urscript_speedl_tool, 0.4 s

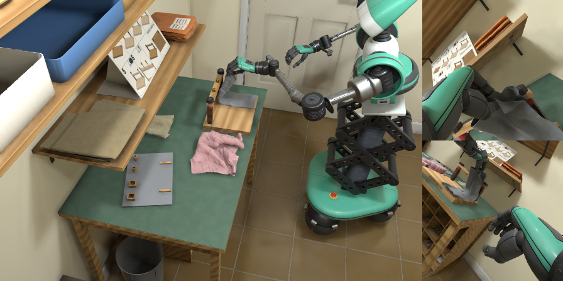R 455 1192 1939, -56 81 -17, -78 -58 -23, 30, tips 15 24 124, 21 69 125, 4 69 125, -13 69 122, -28 71 109. L 94 1085 1694, -73 67 13, 66 74 -13, 0, tips 14 -34 123, 18 -47 124, 4 -46 125, -13 -47 122, -27 -49 109. Base. Camera 1286, 0 67 74, 100 0 0

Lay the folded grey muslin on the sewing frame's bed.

speedl(in_tool([0.000, 0.000, 0.000, 0.00, 0.00, 0.00]), a=5) # right
rq_move(175) # right
set_thumb([0.000, 0.000, 0.000]) # right
set_index([0.000, 0.000, 0.000]) # right
set_middle([0.000, 0.000, 0.000]) # right
set_ring([0.000, 0.000, 0.000]) # right
set_little([0.000, 0.000, 0.000]) # right
speedl(in_tool([-0.003, 0.066, 0.007, 0.11, 0.00, 0.00]), a=5) # left
rq_move(255) # left
set_thumb([0.000, 0.000, 0.000]) # left
set_index([0.000, 0.000, 0.000]) # left
set_middle([0.000, 0.000, 0.000]) # left
set_ring([0.000, 0.000, 0.000]) # left
set_little([0.000, 0.000, 0.000]) # left
set_base([0.000, 0.000, 0.000])
